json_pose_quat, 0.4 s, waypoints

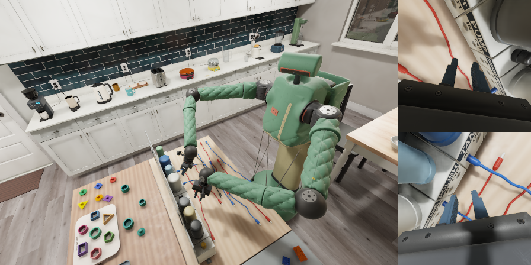R 854 -156 100, 32 -17 -93, -74 -66 -13, 28. L 857 73 93, 32 -10 -94, 66 -69 30, 28. Base. Camera 1054 685 1120, -31 -72 -62, -88 46 -10
{"right": {"position": [0.854, -0.156, 0.100], "rotation": [0.010, 0.894, -0.409, 0.183], "gripper": 0.028}, "left": {"position": [0.857, 0.073, 0.093], "rotation": [0.108, 0.910, 0.377, 0.130], "gripper": 0.028}, "base": [0.000, 0.000, 0.000]}

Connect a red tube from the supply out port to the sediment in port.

{"right": {"position": [0.836, -0.077, 0.099], "rotation": [0.080, 0.793, -0.584, 0.156]}, "left": {"position": [0.865, 0.216, 0.084], "rotation": [0.111, 0.819, 0.552, 0.110]}, "base": [0.000, 0.000, 0.001]}
